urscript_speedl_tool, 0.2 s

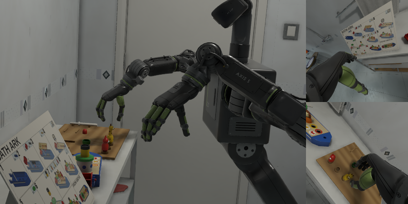R -137 488 1958, -1 100 0, -97 -1 -25, 46, tips 15 16 124, 21 77 126, 4 77 125, -12 78 122, -28 80 109. L 54 345 1255, 1 100 0, 91 0 42, 96, tips 15 12 123, 21 -106 124, 4 -106 125, -13 -107 122, -28 -104 102. Base. Camera 613, 1 21 98, 100 -6 0

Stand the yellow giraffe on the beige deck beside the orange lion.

speedl(in_tool([0.001, 0.000, 0.024, 0.02, 0.01, 0.00]), a=5) # right
rq_move(132) # right
set_thumb([0.000, 0.000, 0.000]) # right
set_index([0.000, 0.000, 0.000]) # right
set_middle([0.000, 0.000, 0.000]) # right
set_ring([0.000, 0.000, 0.000]) # right
set_little([0.000, 0.000, 0.000]) # right
speedl(in_tool([0.000, 0.000, 0.000, 0.00, 0.00, 0.00]), a=5) # left
rq_move(0) # left
set_thumb([0.000, 0.000, 0.000]) # left
set_index([0.000, 0.000, 0.000]) # left
set_middle([0.000, 0.000, 0.000]) # left
set_ring([0.000, 0.000, 0.000]) # left
set_little([0.000, 0.000, 0.000]) # left
set_base([0.000, 0.000, 0.00])
